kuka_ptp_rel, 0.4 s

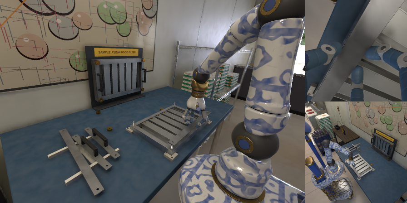R joints 18 2 -14 134 -1 44 -31, 310 -157 935, -2 -1 -100, 100 1 -2, 33, tips 0 -29 146, 17 13 145, -18 13 145. Torso joints 502. Base. Camera 73 455 1301, 59 -70 -39, -74 -66 7

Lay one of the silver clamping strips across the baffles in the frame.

PTP_REL {A1 0.11, A2 0.94, A3 -0.10, A4 0.14, A5 0.24, A6 -0.82, A7 0.36}
GRIP(17.6)
SET_middle({middle_x -1.0, middle_y -1.0, middle_z 0.4})
